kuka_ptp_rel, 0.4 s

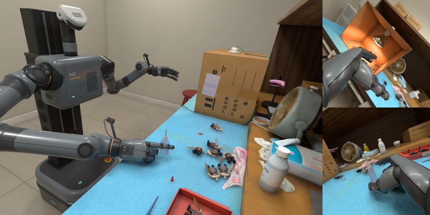R joints 37 73 -44 99 -128 1 -95, 648 -143 23, 38 82 -42, 91 -26 32, 33, tips 22 27 124, 30 113 120, 6 40 64, -13 37 59. L joints -26 35 46 138 -112 44 -99, 452 340 182, 77 -64 -9, -64 -77 3, 96, tips 17 13 122, 29 -106 123, 6 -107 125, -18 -107 121. Torso joints 345. Camera 874 -622 414, -39 83 -40, 89 45 8

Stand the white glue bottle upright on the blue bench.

R: PTP_REL {A1 9.47, A2 12.66, A3 -12.97, A4 1.52, A5 0.98, A6 -8.50, A7 9.39}
R: GRIP(32.3)
L: PTP_REL {A1 -0.02, A2 -0.01, A3 0.02, A4 -0.01, A5 0.05, A6 -0.02, A7 -0.04}
